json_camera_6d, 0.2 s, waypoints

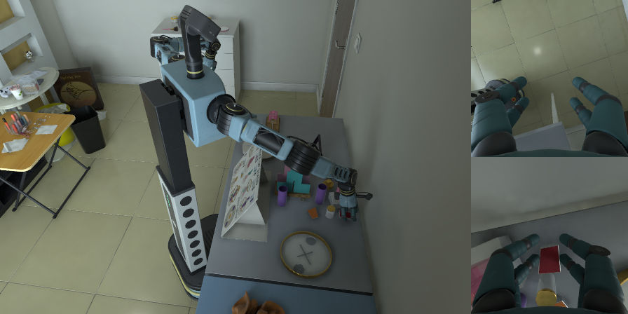R 484 242 1358, 28 77 57, -33 63 -70, 28, tips 19 -22 131, 19 22 131, -19 24 132, -19 -24 132. L -179 -485 1919, -26 62 74, 46 -60 66, 67, tips 19 42 131, 19 -42 131, -19 -41 131, -19 42 131. Base. Camera 1926, -3 -75 -66
{"right": {"position": [0.484, 0.242, 1.358], "rotation": [0.900, -0.007, -0.435, -0.333, 0.634, -0.698], "gripper": 0.028, "thumb": [0.019, -0.022, 0.131], "index": [0.019, 0.022, 0.131], "middle": [-0.019, 0.024, 0.132], "ring": [-0.019, -0.024, 0.132]}, "left": {"position": [-0.179, -0.485, 1.919], "rotation": [-0.849, -0.514, 0.127, 0.459, -0.596, 0.659], "gripper": 0.067, "thumb": [0.019, 0.042, 0.131], "index": [0.019, -0.042, 0.131], "middle": [-0.019, -0.041, 0.131], "ring": [-0.019, 0.042, 0.131]}, "base": [0.000, 0.000, 0.000]}

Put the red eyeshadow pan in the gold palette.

{"right": {"position": [0.478, 0.214, 1.328], "rotation": [0.835, 0.091, -0.543, -0.484, 0.592, -0.645], "gripper": 0.028, "thumb": [0.019, -0.022, 0.131], "index": [0.019, 0.023, 0.132], "middle": [-0.019, 0.021, 0.132], "ring": [-0.019, -0.020, 0.131]}, "left": {"position": [-0.180, -0.485, 1.919], "rotation": [-0.849, -0.513, 0.128, 0.459, -0.595, 0.660], "gripper": 0.067, "thumb": [0.019, 0.042, 0.131], "index": [0.019, -0.042, 0.131], "middle": [-0.019, -0.042, 0.131], "ring": [-0.019, 0.041, 0.131]}, "base": [0.000, 0.000, 0.000]}
